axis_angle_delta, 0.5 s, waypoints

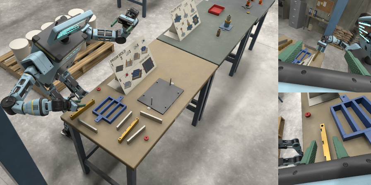R 456 -292 939, 19 79 -59, 97 -24 0, 42. L 492 195 1278, 1 -100 -7, -99 -2 15, 110. Base. Camera 1339 -1143 2278, -31 61 -73, 89 46 1

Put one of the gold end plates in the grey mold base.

right position: -0.3 0.3 -5.5; rotation: -0.13 0.21 0.97 0.4
left position: 0.0 0.0 -0.1
